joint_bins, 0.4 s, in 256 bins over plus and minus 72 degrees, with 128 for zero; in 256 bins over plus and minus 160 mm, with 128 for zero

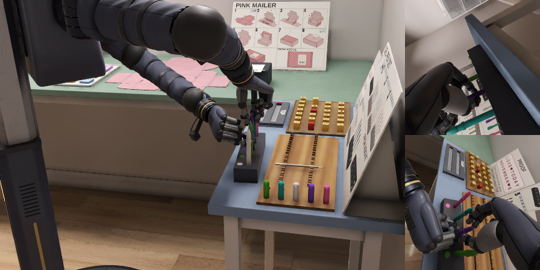R joints 91 75 -116 127 46 -42 48, 446 -262 129, -1 -1 -100, 92 38 -1, 20, tips 15 29 124, 24 64 125, 6 64 126, -10 40 66, -21 39 59. L joints 47 5 -92 78 -20 3 -14, 445 -260 67, 70 -66 -26, 69 73 1, 0, tips 16 -36 123, 16 -55 125, 7 -45 62, -10 -43 56, -22 -42 51. Torso joints 742. Base. Camera -205 -1308 615, 40 83 -39, 89 -45 -5

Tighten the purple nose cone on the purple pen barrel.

136 127 122 113 195 142 31 54 128 128 128 128 128 128 128 128 128 128 128 128 128 128 128 128 128 128 128 128 128 128 1 128 128 128 128 128 128 128 128 128 128 128 128 128 128 128 128 128 128 128
